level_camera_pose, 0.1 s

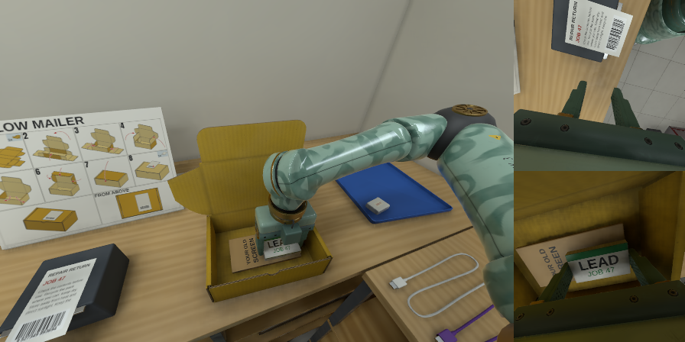R 54 378 214, -1 100 0, 98 1 22, 84. L -399 241 47, 1 100 0, 34 0 -94, 40. Base. Head -20 37. Camera 411, 0 60 80, 100 0 0
R514595303499600500598501522084 L400560262501600500534500406040 B500500500 E500500

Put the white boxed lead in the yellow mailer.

R514594303499600500598501522100 E501500
